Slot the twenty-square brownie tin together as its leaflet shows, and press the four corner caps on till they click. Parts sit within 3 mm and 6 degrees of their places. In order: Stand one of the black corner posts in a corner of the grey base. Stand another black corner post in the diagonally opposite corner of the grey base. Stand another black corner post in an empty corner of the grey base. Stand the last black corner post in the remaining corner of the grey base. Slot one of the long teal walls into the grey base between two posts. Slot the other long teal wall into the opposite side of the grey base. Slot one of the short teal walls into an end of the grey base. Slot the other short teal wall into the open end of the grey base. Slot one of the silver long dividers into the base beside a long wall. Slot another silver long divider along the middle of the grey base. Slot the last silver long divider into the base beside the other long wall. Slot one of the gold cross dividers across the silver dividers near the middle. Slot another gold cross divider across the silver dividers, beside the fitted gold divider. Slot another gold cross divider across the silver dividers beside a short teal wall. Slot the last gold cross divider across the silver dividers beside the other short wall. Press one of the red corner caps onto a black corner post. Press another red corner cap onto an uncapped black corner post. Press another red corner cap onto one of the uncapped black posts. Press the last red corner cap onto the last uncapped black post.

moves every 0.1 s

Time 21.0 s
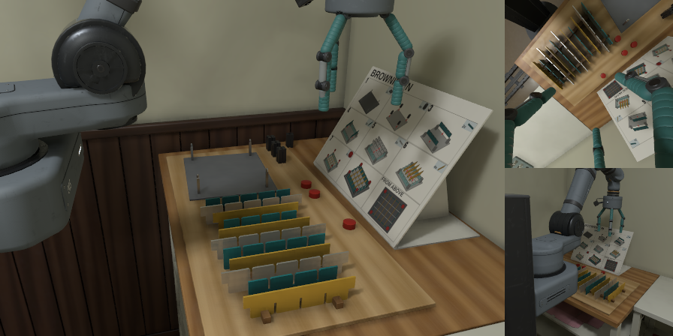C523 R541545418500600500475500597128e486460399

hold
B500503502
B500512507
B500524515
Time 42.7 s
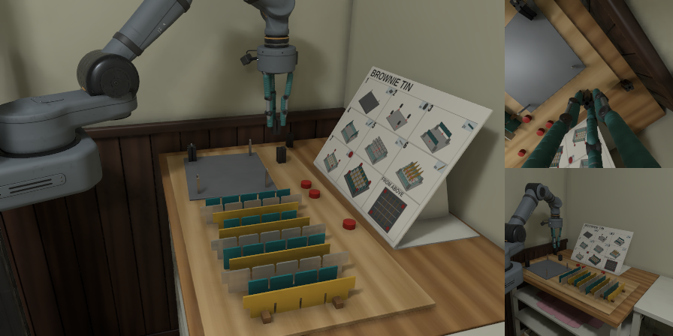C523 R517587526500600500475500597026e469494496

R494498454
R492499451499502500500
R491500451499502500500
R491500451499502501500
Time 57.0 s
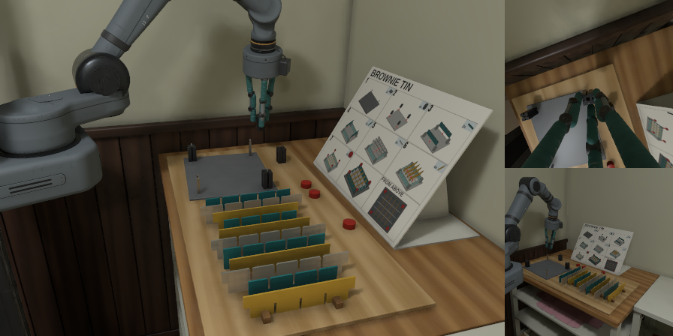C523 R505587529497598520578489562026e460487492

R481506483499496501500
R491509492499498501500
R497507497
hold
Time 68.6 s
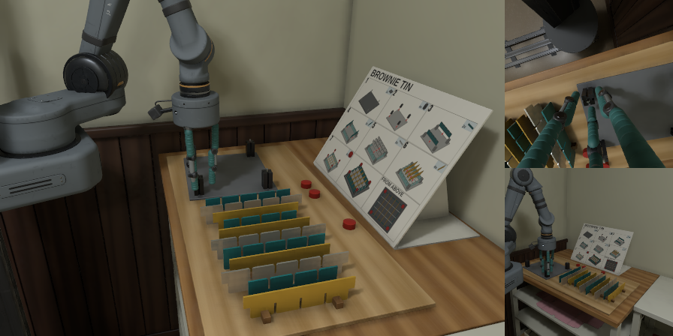C523 R471603468500600500435500576039e443478472

R500489500
R501480500e478496506
R504473498500502500486e475496507
R512476491499506500500e490498500
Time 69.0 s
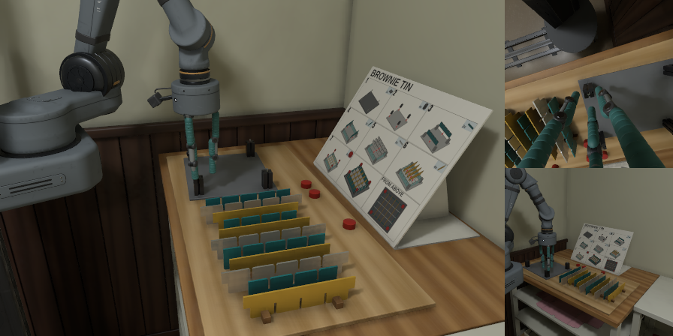C523 R472595468500600500436500577038e434476474

R524486484499511501500e509501494
R535495477500515501500
R538499474501517500500
R539500474500518500500
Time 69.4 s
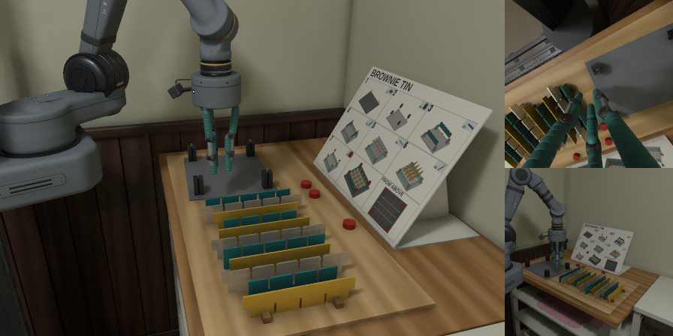C523 R485591459499600500453500588025e443477470

R538501475500517499500
R531507479500514499500
R523512484500510499500
R512513492500506499500
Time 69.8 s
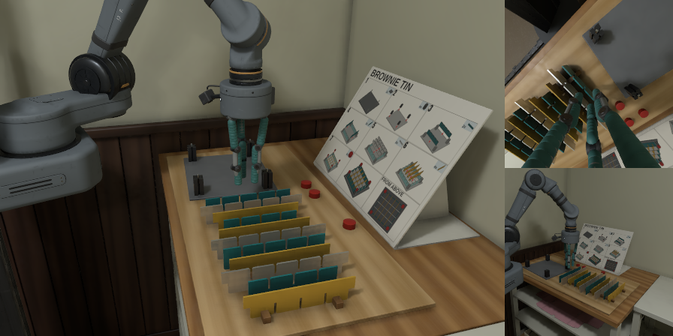C523 R498594450498600500473499596025e456482463

R504511498
R500506500
hold
hold
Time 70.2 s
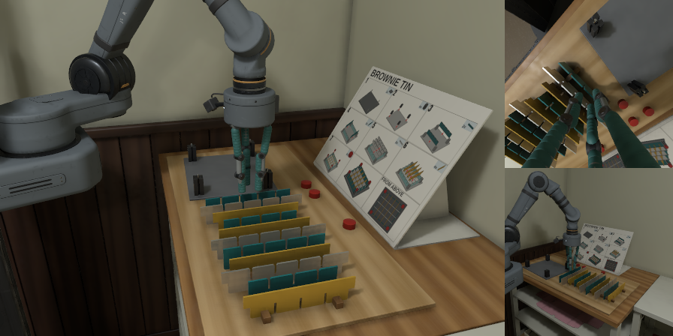C523 R499597449499600500475499597025e458483462

hold
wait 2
R500501500
hold
hold
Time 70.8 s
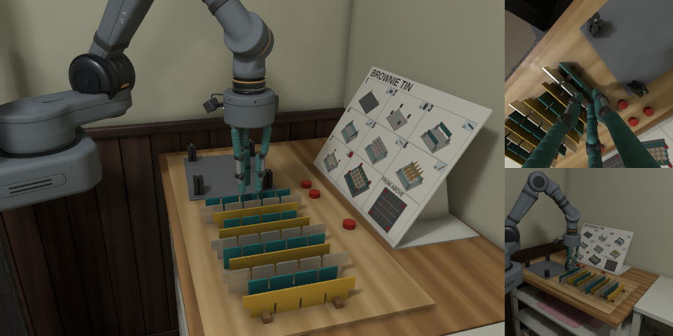C523 R499597449499600500475500597025e458483462

hold
R500504500
R500508500
R500514500
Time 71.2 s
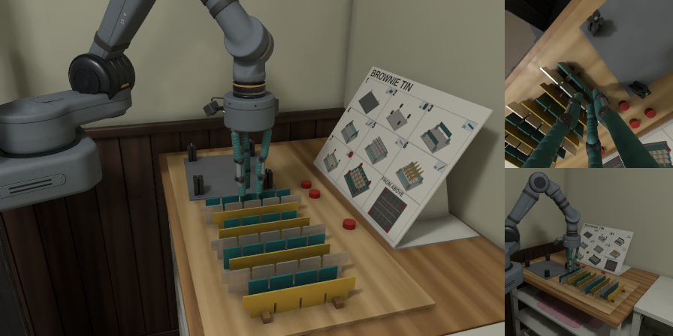C523 R499600449499600500475500597025e459484462

R500517500
R500515500
R500510500500500500475
R500505500
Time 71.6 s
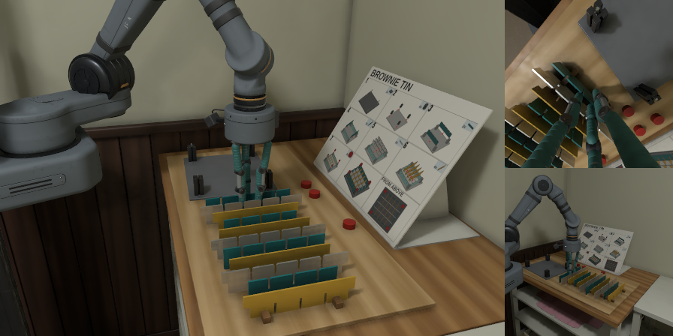C523 R499605449499600500475499597025e462487461

R500503500
hold
hold
hold
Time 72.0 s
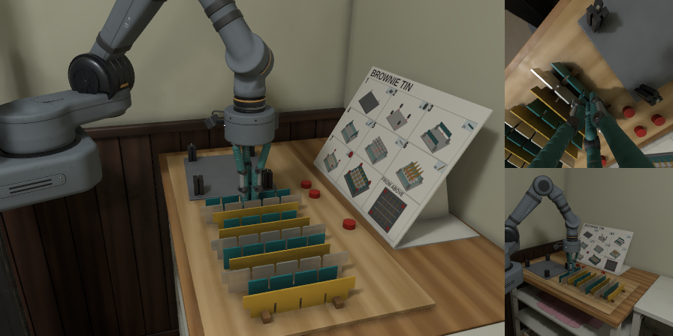C523 R499606449499600500475500597008e463487461

hold
R500494500
R500486500
R500476500
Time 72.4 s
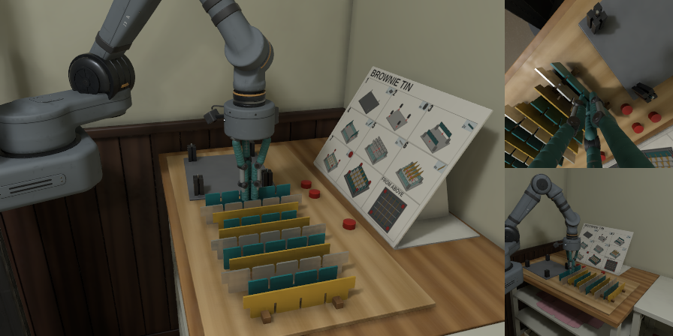C523 R499603449499600500475500597007e461486461

R499468501500499500500
R496466504500496500500
R493470509500491500500
R485482519500482501500
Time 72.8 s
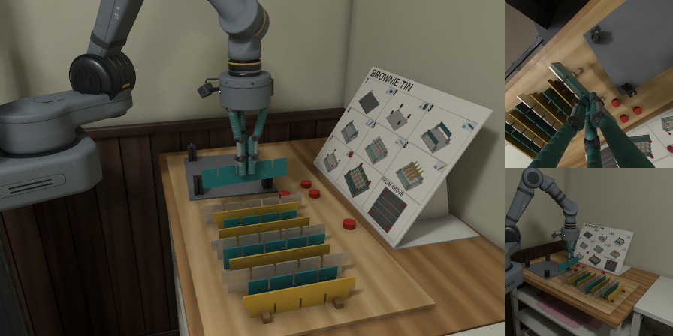C523 R498589451500600500468500595007e452480464

R479494528500473501500
R476499532500468500500
R474500533500467501500
R474500533500468501500
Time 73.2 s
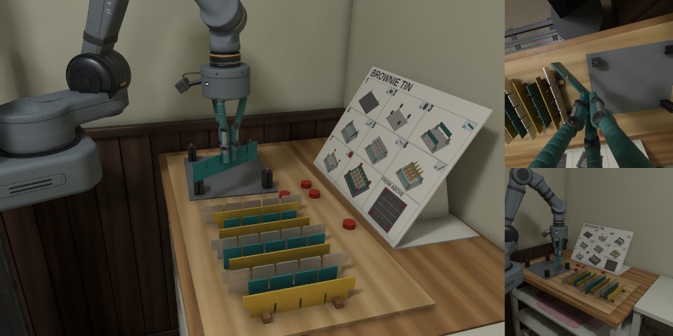C523 R488588464500600500430500571007e442477471

R475500533500468501500
R475500533501468501500
R474500533501467500500
R474500533501468500500
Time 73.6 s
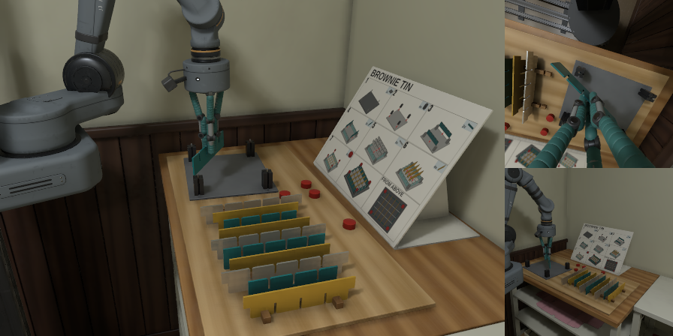C523 R475588481500600500403500523007e432475477

R475500532500469501500
R478503529500471501500
R482506524501476501500
R489509515501486500500e497502509
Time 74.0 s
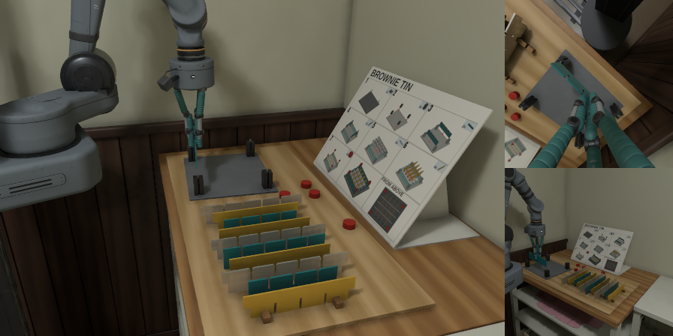C523 R466590492500600500401500483007e425474482

R495511506500494500500e503503509
R498508501e504502504
Re501501501
hold
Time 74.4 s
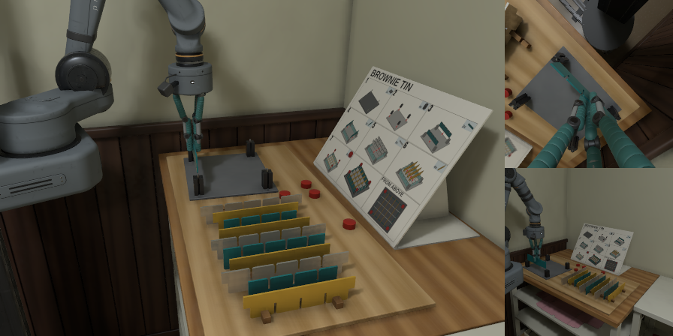C523 R466592493500600499402500481007e426475484

hold
hold
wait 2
R500501500
R501503500
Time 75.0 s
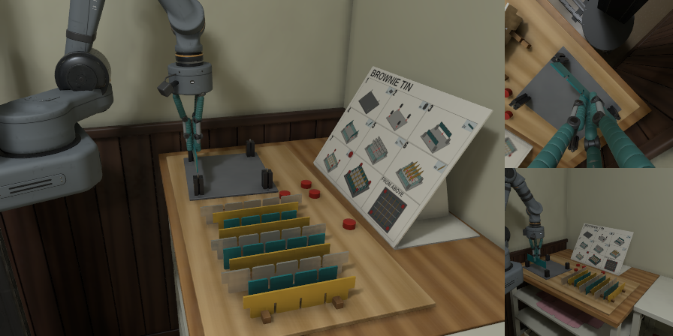C523 R466592493500600499402500481007e427475484

R500504500
R500505500
R500505500e502503504
R500505500
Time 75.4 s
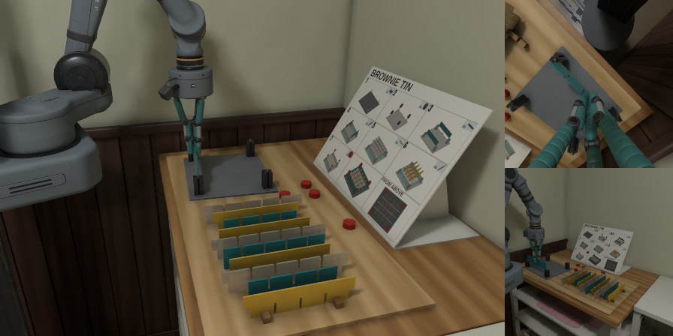C523 R466595493499600500402499481007e428476485

hold
hold
hold
hold
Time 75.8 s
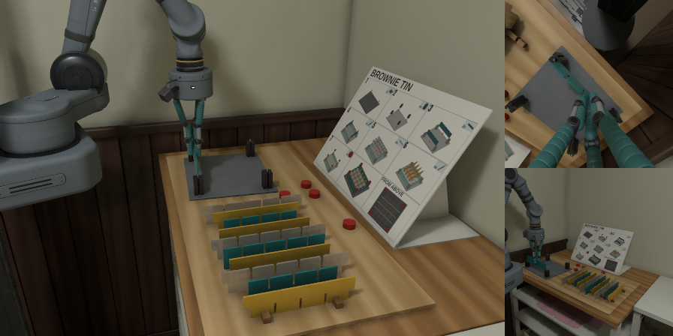C523 R466595493500600499402500481007e428476485

R500504500
R500510500
R500515500e511507504
R500518500e512509505
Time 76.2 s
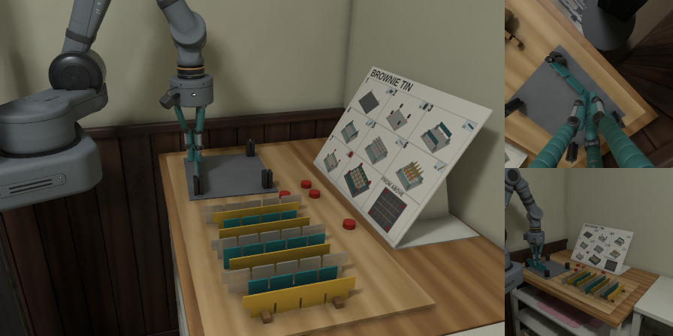C523 R466599493499600499402499481007e432478486

R500515501e510507504
R500511500e506506503
R500506500499500500500
hold
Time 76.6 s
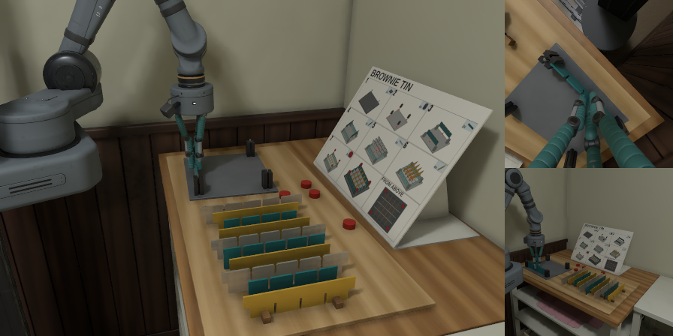C523 R466605493500600499402499481007e435481488

hold
hold
R500500500500500500515
hold
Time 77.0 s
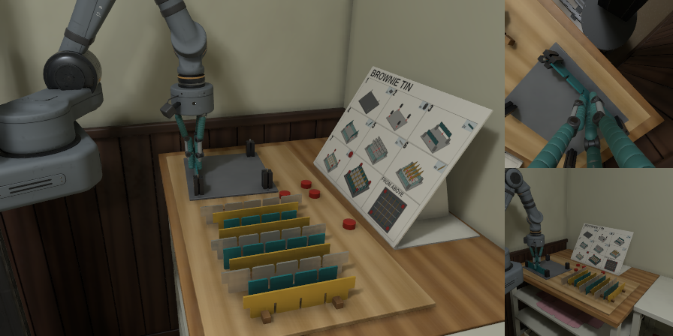C523 R466605493499600499402499481009e435481488

hold
hold
hold
hold
R500497500
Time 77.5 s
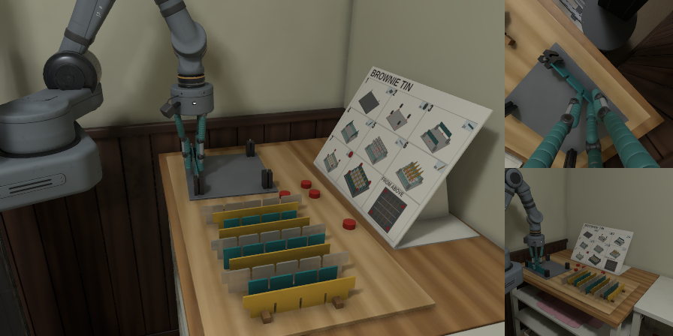C523 R466605493499600499402499481022e435481488

R500491500
R501481499500501500500
R501470497500502500500
R505470488500505500503
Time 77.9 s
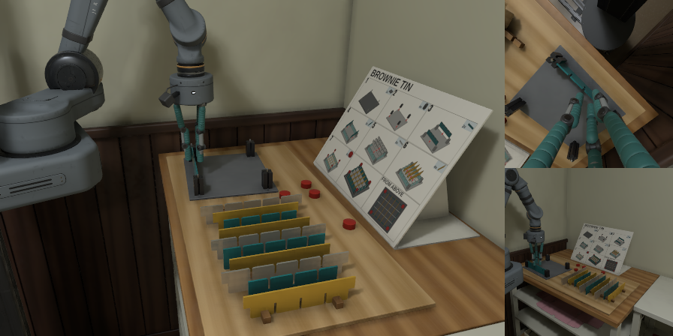C523 R466598493500600499402500482022e428477486

R513481475500512500500
R520493463500518501500
R524498455500521501500
R524500453500523500500
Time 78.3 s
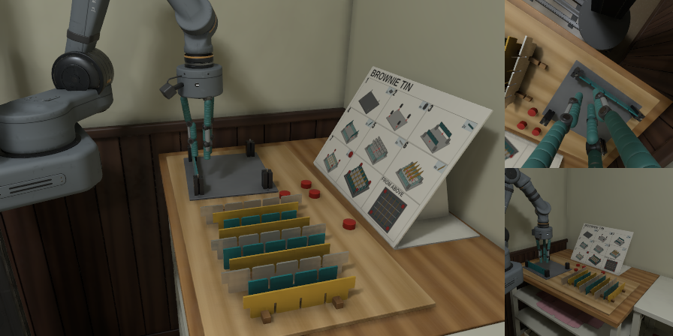C523 R474591478499600500400499506025e431476479

R524500452499523500500
R524500452499523500500
R525500452499523500500
R525500452500524499500
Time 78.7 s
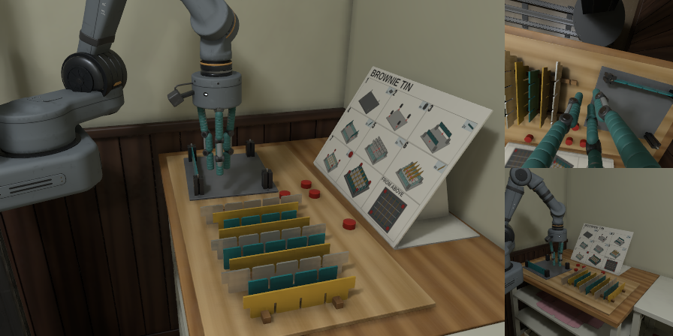C523 R484591457499600500409499540025e442478469

R524500453500524499500
R524500453499523499500
R524500453499523500500
R525500452499523500500
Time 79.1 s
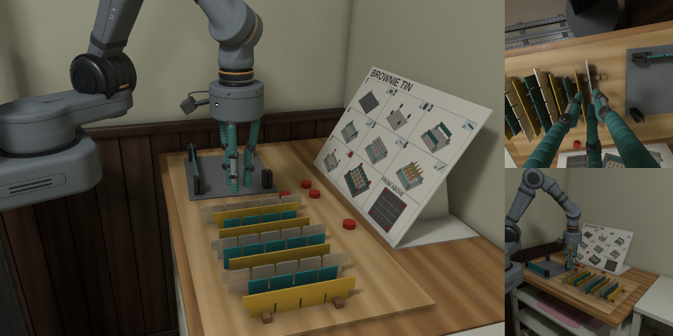C523 R495591436499600500429499570025e453481457

R525500452500523499500
R524500453500523499500e520514471
R524500453499523499500
R522503457499520499500
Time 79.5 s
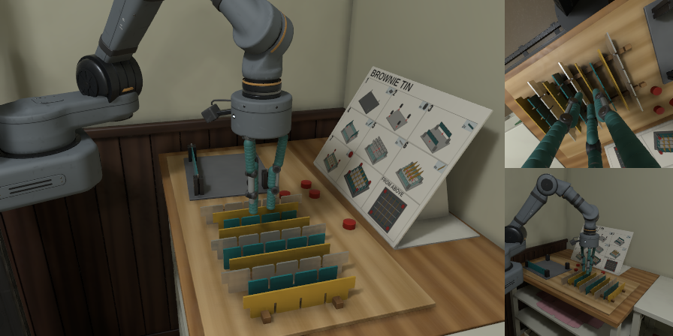C523 R505591415499600500458499591025e464487443

R519509464500516499500
R513513476500511499500
R506514490499506499500
R501511499
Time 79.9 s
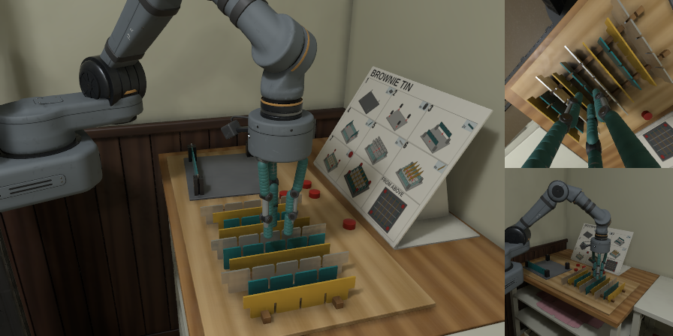C523 R511596404499600501475499597025e470493434

hold
hold
R500500500
hold
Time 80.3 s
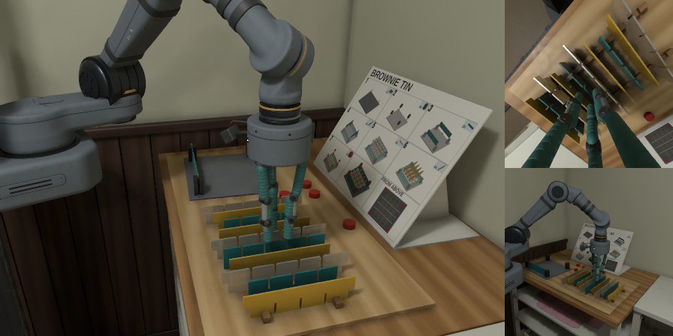C523 R511597404499600500475500597025e470493435

hold
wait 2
R500504500
R500508500
R500514501
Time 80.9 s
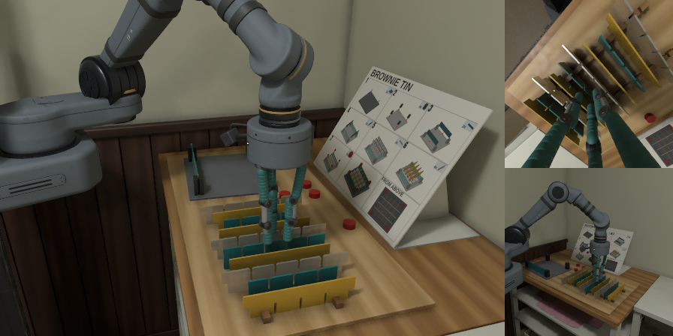C523 R511599404499600500475500597025e471494434

R501517500
R500515500
R500510499500500500475
R500505500
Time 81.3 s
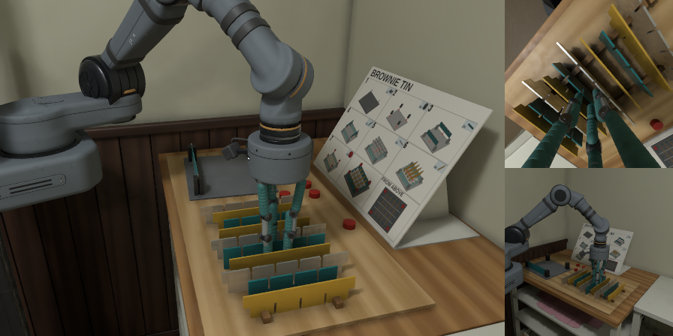C523 R511605404499600500475500597024e473497433

R500502500
hold
R500500500
hold
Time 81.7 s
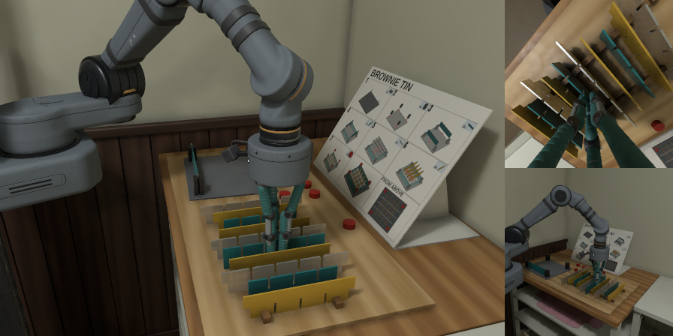C523 R511606404499600500475500597008e473497433

hold
R500494500
R500487500
R500478500
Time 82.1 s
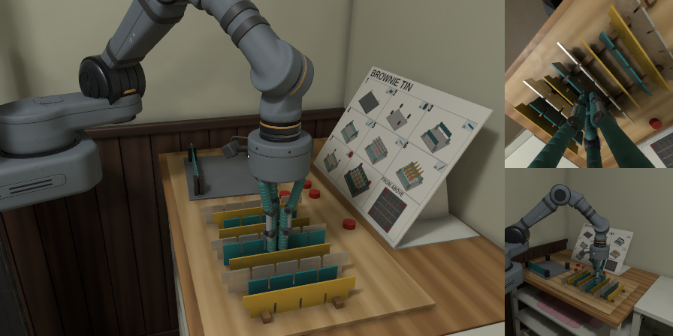C523 R511604404499600500475500597007e472496433

R500471501500499500500
R500467504500497500500
R499469511500495500500
R498480524500490500500
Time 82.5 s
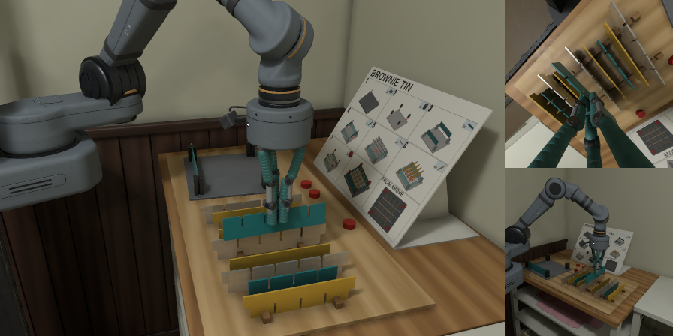C523 R511590406500600500471500596007e468489437

R498492538500483501500
R497499548500479501500
R497500550500478501500
R497500550501478500500
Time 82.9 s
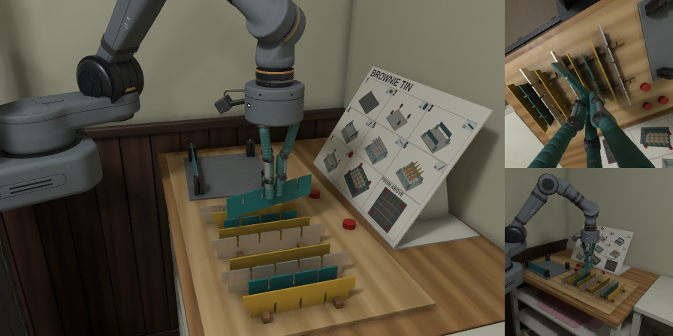C523 R510588425500600499445501583007e464485449

R497500550501478500500
R497500551501478500500
R497500551500477501500
R496500551500477501500
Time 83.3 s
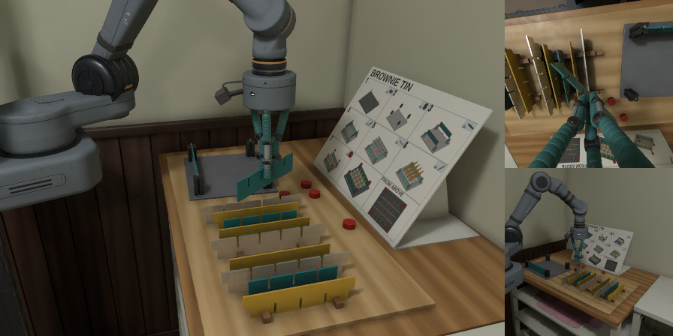C523 R509588448500600499420500559007e460483462

R497500550501478500500
R497500550501478500500e492501526
R497500550501478500500
R497500550500478500500
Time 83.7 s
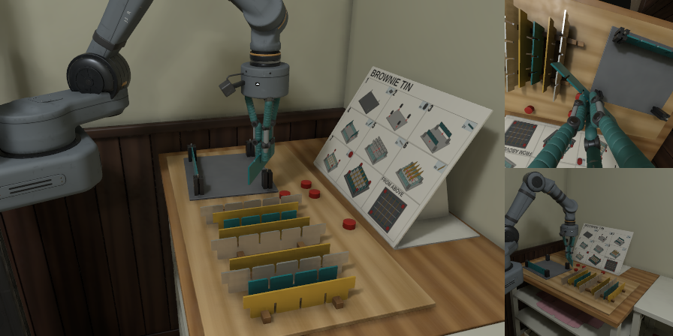C523 R507588470500600500404500529007e457484473

R497500550500477500500
R497500550501477500500
R497500548501479500500
R498502542501482500500
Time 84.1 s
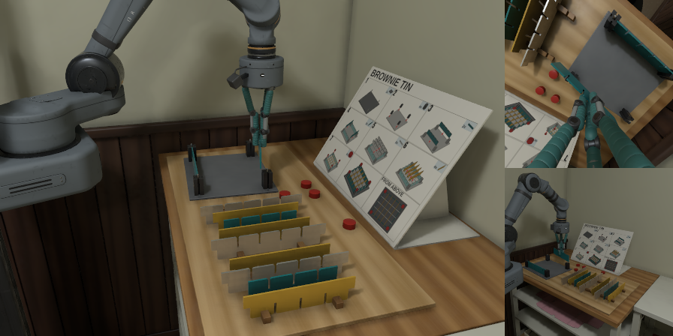C523 R506588489500600499400500499007e456485483

R498506533501485500500
R499509519501491500500
R500511507
R500507501
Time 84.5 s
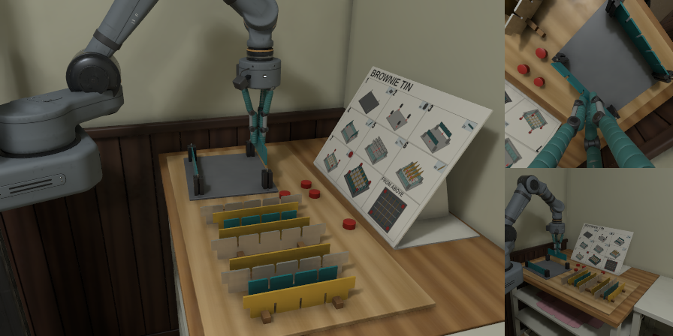C523 R506592501499600499402499481007e457487488

hold
R500500499500500499500
hold
hold
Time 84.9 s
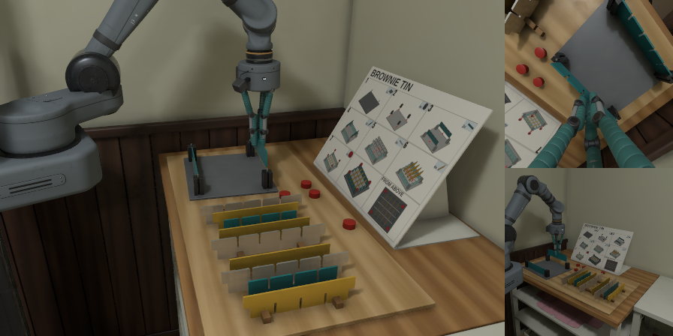C523 R506592501500600500402500481007e457487488

hold
hold
R500501500
R500502500
R499503500499500500500
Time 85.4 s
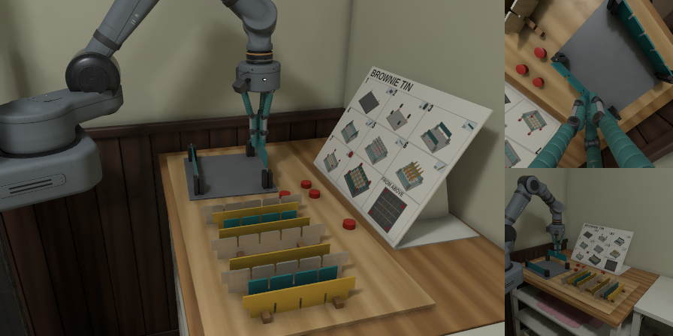C523 R506593501500600500402500481007e457487488

R499504500
R500505500
R501505500
R500503500
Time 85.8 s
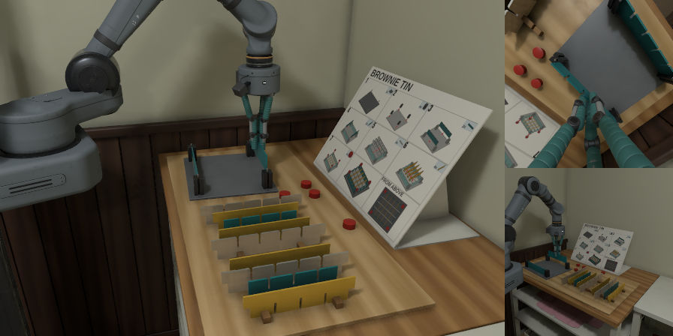C523 R506595501500600499402500481007e458488489

hold
hold
hold
R500504500
